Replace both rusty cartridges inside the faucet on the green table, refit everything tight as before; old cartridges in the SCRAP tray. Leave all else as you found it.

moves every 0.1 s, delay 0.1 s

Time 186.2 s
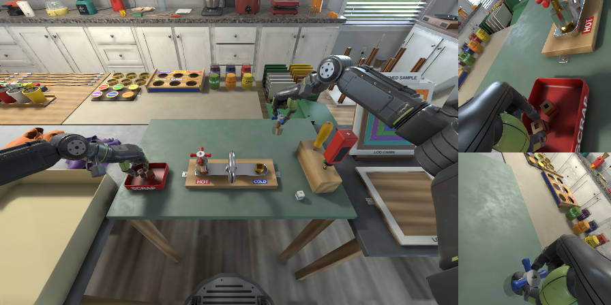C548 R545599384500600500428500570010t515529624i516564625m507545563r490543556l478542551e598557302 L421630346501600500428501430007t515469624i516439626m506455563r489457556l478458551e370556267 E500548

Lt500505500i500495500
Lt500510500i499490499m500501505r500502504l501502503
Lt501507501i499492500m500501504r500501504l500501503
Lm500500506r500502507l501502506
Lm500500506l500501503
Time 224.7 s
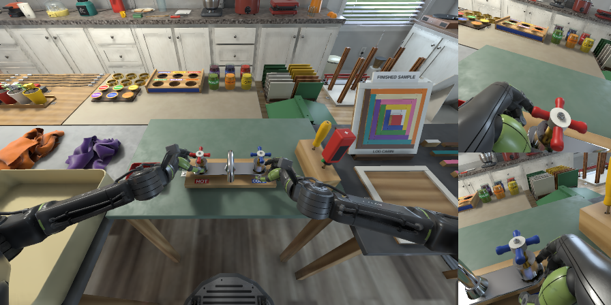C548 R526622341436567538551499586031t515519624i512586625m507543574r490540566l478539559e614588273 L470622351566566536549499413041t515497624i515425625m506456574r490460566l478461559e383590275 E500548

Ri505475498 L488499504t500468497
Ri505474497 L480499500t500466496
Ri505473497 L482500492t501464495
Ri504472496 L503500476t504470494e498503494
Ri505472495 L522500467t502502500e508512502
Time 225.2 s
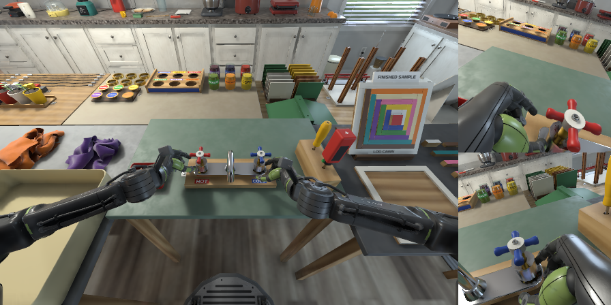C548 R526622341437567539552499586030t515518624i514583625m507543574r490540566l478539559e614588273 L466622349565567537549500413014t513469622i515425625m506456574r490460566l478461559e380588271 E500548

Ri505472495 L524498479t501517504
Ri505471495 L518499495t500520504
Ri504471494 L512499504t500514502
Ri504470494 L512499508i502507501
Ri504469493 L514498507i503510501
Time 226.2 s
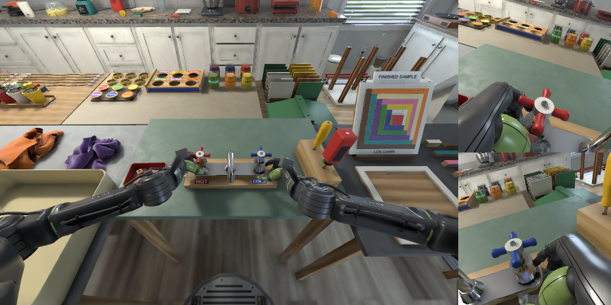C548 R527622341438567539552499585027t515518624i515578626m507543574r490540566l478539559e614587272 L475622348565567537550500413026t515484624i517429626m506457573r490460566l478461559e386593276 E500548

L481499506t499494500i498494500
L482499509t499491500
L486499508t498485500i499496500
Ri504469491 L488498505t497479499
Lt496474498m499500500
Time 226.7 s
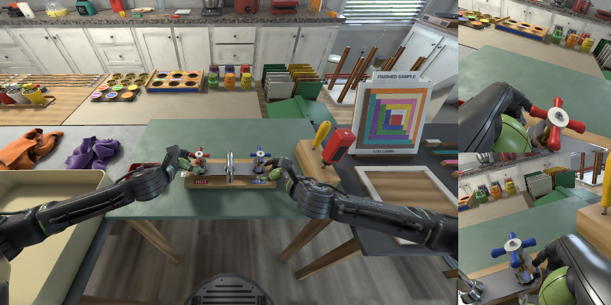C548 R527622341437567539552499585027t515518624i515577626m507543574r490540566l478539559e613588272 L470622350566566536549499413042t518498625i515426625m507457575r490460566l478461559e382590274 E500548

Lt496471498
R488498491 Lt496468497
R494498487i505468491 L481499501t496466496
R503499484 L474499495501498501500t496464495
R510499500500493501500 L485499481501492501500t497463494
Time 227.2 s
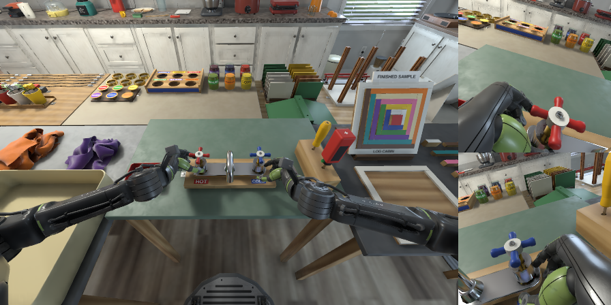C548 R527622340437567539552499585025t515518624i515573625m507543574r490540566l478539559e614587272 L469622350566566536549499413039t516495625i515425625m506457575r490460566l478461559e381590273 E500548

R520500525500490500500i499510504 L510500468500486500500t503483496e515523501
R516499529499487501500i496525508 L523500475500481501500t502511503e533535514
R503499520500486501500i496526507 L524499491500478501500t502519504e545537521
R491498511500487500500 L520499503500478500500t501518504e548532523
R485498504500489500500i499507501 L513499509500481500500e543522520
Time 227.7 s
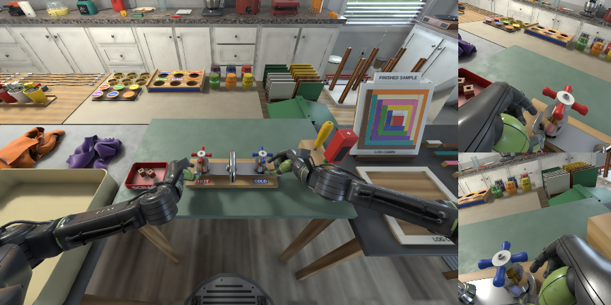C548 R533622348430567526534500594022t515518624i516569625m507543574r490540566l478539559e620579270 L472622341553567553571500430016t514472623i515425625m506457575r490460566l478461559e393601276 E500548

R486498499500493500500 L506499509500489500500
R490498497i500501500 L502499507500496500500
R494499498t501502500 L500499504i501503500
Li501503500
Li501503500
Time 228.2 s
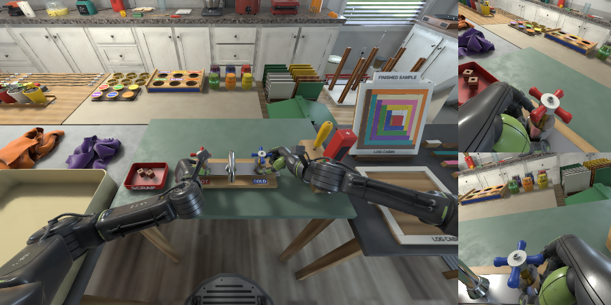C548 R527621348428567518524500597026t515518624i515575626m507543574r490540566l478539559e619578273 L476622345542567562583500444026t514481625i515423625m506457575r490460566l478461559e406607281 E500548

Li500503500
Ri500495500 Lt501495500i500501500
R499499497 L498499501500502500500
R498498496501502500500t500501500i500495500 L497499502500503500500t500495500i500500499
R498498496501503500500i500499500 L497499502500503500500t500495500i499500500
R498499497500504499500t501512498i501487497m500500499r500500499 L497499501500504500500t500493498i500507499m500500499
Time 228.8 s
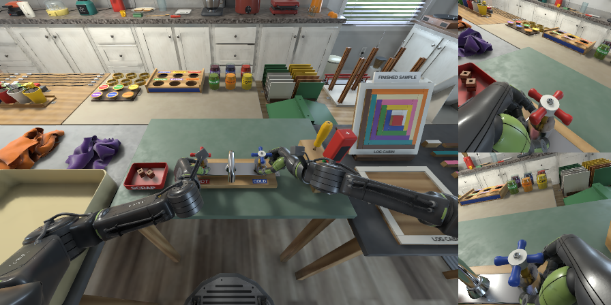C548 R527621348428567519525500597024t515518624i515572626m507543574r490540566l478539559e618579273 L475622346543567561581500442023t515478625i515424625m506457575r490460566l478461559e404606281 E500548

R497500496499513499500t502525494i503475492m500500497r500500497l501500498 L496499502500513500500t502481495i502519497m500500497r500500497l501499498
R496500495500524500500t503533489i505465487 L495499503500524500500t503470490i504530492l501499497e462475489
R495499494501529500500m500500497r500500497l501501497e477530512 L494499504500529500500t503466488i504531490m501500497e457466487
R494498494501531500500t505531489i505466487m500500497r500500497e468531518 L494499504500531499500t502464487i504531489m501500497r500500497l501499498e462464487
R493498496501531500500t506529490m500500497l501501498 L495499504500531499500t501463486m500500497l501499498e469465489
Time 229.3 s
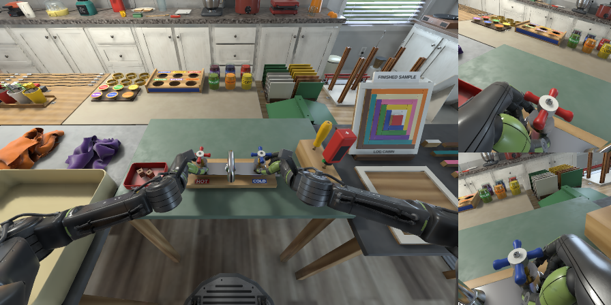C548 R527621347438567540554500584018t513524623i517571625m507543571r490540563l479540557e612588276 L475622347559567544559500420020t517478625i515429625m506457571r490460563l479461556e390597277 E500548

R493499497501529500500t508528491i503465486m500500497r500500497l500500498 L495498504500529499500i505529490m500500497r500500497l500499498e476467494
R495499498500519499500t509528491m500500497l500500498 L496497503500519499500t499464486m500500497r500500497l500500498
L497497501500508499500
Rt510527491m500500497r500501497l500501498 Lt498463486m500500497r500499497l500499498
hold
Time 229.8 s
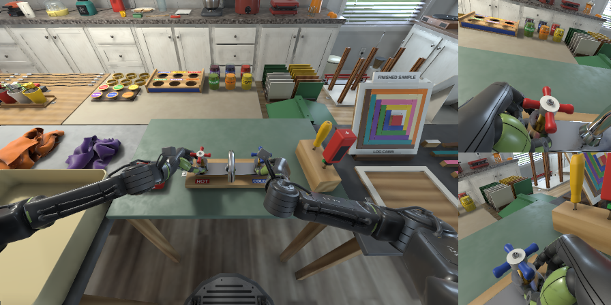C548 R527621346458567561582500557015t511526623i515569625m507544566r490540560l478540554e598600283 L474622347572567518524500403020t519478625i514429624m507457567r490460559l479460554e380585275 E500548

R495500502501501500500
R494500502501507500500m500501498r500501498l500501498 Li505529490m500499498r500499498l500499498
R493499501501513500500
R493499502501516500500
R492499502501517501500t511527491r500502499e465520504 Lt501464486m500499499r500498499
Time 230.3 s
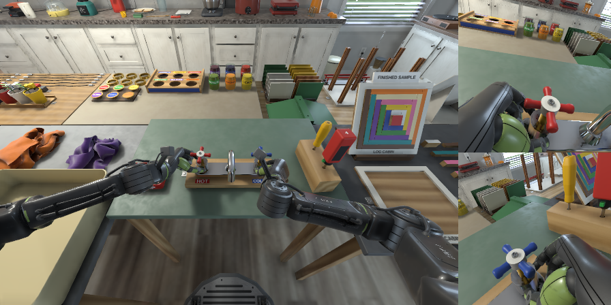C548 R527621346465567565588499548015t511527623i515569625m507544563r490542556l478542551e593603285 L474622347572567517524500403019t515477625i514429625m507456563r490458556l478458551e380584275 E500548

R493499504501511501500t507526491i506470488e473516501
R494499505e487507501
hold
hold
R499500501500500500500
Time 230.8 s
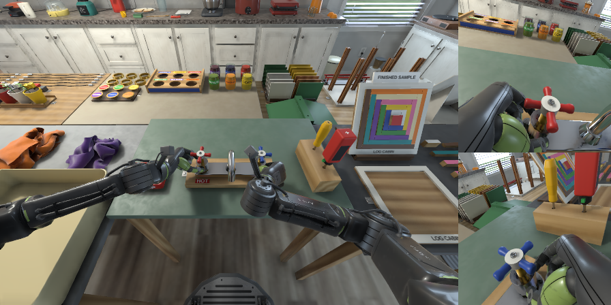C548 R526621345476567570594500533011t509530622i514568625m507545563r490543555l478542551e584608285 L474622347572567517523500403019t515476624i514429625m507455563r490457555l478458550e380584275 E500548

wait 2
Rt506519494i504479492
Rt505513496i503484495m500500501r500499501l501499501
Rt504508498i502490497 Lt500473491i504524493
R495498507t501503499i501496499r500500501l500500501 Lt500490498i502508499
R494498509t500499500i500501500m500500499r500501499l500501499e494503501 Lt500501500i500499500
